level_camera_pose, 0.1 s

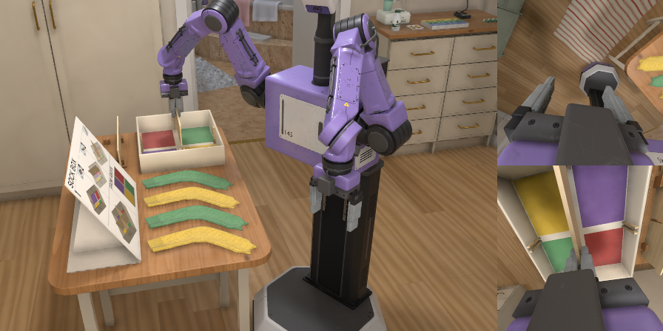R -276 773 1802, 0 100 0, -98 0 -21, 9. L 186 697 1020, 0 100 0, -71 0 71, 94. Base. Camera 917, -1 48 88, 100 1 0
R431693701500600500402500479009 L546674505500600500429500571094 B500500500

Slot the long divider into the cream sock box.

R431694701500600500402500479000
